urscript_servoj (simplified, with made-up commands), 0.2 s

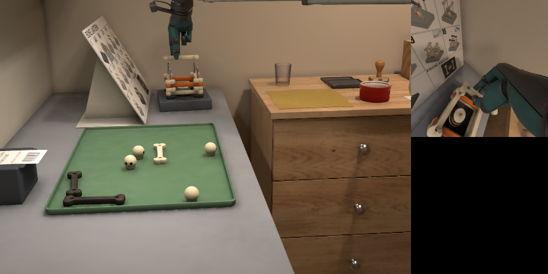R joints 15 88 287 -24 -64 50, 857 -272 153, -2 7 -100, 52 -85 -7, 9, tips 15 34 122, 23 59 122, 6 59 123, -8 29 64, -17 31 56. Torso joints 709. Base. Camera 110 1231 431, 38 -87 -31, -92 -39 -2
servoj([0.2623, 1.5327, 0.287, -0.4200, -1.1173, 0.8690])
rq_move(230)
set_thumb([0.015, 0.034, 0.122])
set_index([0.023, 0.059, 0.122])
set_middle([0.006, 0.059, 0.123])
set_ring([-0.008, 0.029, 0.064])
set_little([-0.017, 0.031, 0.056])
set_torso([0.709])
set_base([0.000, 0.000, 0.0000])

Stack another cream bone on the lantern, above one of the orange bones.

servoj([0.2636, 1.5207, 0.285, -0.4226, -1.1055, 0.8736])
rq_move(255)
set_thumb([0.016, 0.045, 0.119])
set_index([0.022, 0.054, 0.120])
set_middle([0.006, 0.053, 0.121])
set_ring([-0.008, 0.029, 0.063])
set_little([-0.017, 0.031, 0.058])
